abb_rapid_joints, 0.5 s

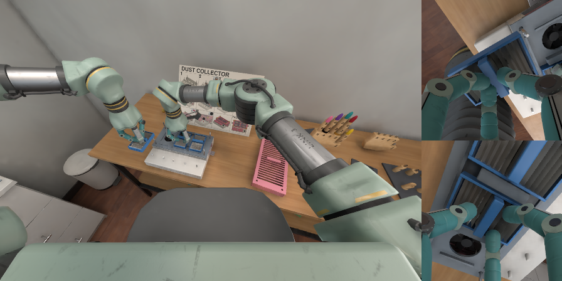R joints 89 -12 -103 60 -115 95 60, 513 136 82, 2 -3 -100, -96 28 -3, 30, tips 0 -27 146, 18 12 145, -17 11 145. L joints 115 52 -120 116 -106 88 17, 441 276 169, 0 -1 -100, 96 -26 0, 6, tips 0 15 146, 6 -8 144, -6 -8 144. Torso joints 343. Base. Head 0 52. Camera 101 3 591, 61 0 -79, 0 -100 0
T_ROB_R: MoveAbsJ [88.9,-12.5,-103.1,60.0,-115.3,95.2,59.9], vmax, fine, tool0;
T_ROB_R: g_MoveTo 29.7;
T_ROB_R: Set_thumb [0.0,-27.1,146.3];
T_ROB_R: Set_index [18.0,11.6,145.4];
T_ROB_R: Set_middle [-16.6,11.2,144.9];
T_ROB_L: MoveAbsJ [115.0,52.1,-120.3,115.7,-106.5,88.2,17.0], vmax, fine, tool0;
T_ROB_L: g_MoveTo 6.5;
T_ROB_L: Set_thumb [0.0,14.6,146.2];
T_ROB_L: Set_index [5.6,-7.6,143.5];
T_ROB_L: Set_middle [-6.0,-7.6,143.5];
Set_torso [343.5];
Set_base [0.0,0.0,0.0];
Set_head [0.0,51.9];

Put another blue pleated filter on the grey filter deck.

T_ROB_R: MoveAbsJ [92.6,-9.5,-101.8,66.4,-114.3,97.4,61.8], vmax, fine, tool0;
T_ROB_R: g_MoveTo 46.0;
T_ROB_R: Set_thumb [0.0,-30.0,146.7];
T_ROB_R: Set_index [26.1,14.8,146.9];
T_ROB_R: Set_middle [-28.6,15.6,146.3];
T_ROB_L: MoveAbsJ [114.0,50.1,-119.8,113.6,-106.0,87.8,17.1], vmax, fine, tool0;
T_ROB_L: g_MoveTo 0.0;
T_ROB_L: Set_thumb [0.0,-5.1,135.1];
T_ROB_L: Set_index [-9.3,5.5,131.5];
T_ROB_L: Set_middle [8.8,6.3,131.5];
Set_base [0.0,-0.1,0.0];
